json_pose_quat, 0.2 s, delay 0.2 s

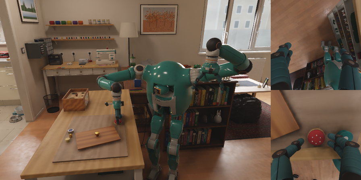R 473 -230 45, 0 1 -100, -88 -48 -1, 64, tips 0 -42 145, 12 40 147, -12 40 147. L 425 324 335, 0 0 -100, 0 -100 0, 126, tips 0 75 145, 12 -74 147, -12 -74 147. Base. Camera 1418 350 662, -85 -40 -34, -42 91 -1
{"right": {"position": [0.473, -0.230, 0.045], "rotation": [0.005, -0.860, 0.510, 0.001], "gripper": 0.064, "thumb": [0.000, -0.042, 0.145], "index": [0.012, 0.040, 0.147], "middle": [-0.012, 0.040, 0.147]}, "left": {"position": [0.425, 0.324, 0.335], "rotation": [0.001, 1.000, 0.000, 0.000], "gripper": 0.126, "thumb": [0.000, 0.075, 0.145], "index": [0.012, -0.074, 0.147], "middle": [-0.012, -0.074, 0.147]}, "base": [0.000, 0.000, 0.000]}

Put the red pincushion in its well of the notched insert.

{"right": {"position": [0.473, -0.231, 0.030], "rotation": [0.005, -0.861, 0.509, 0.000], "gripper": 0.065, "middle": [-0.012, 0.040, 0.146]}, "left": {"position": [0.425, 0.325, 0.335]}}
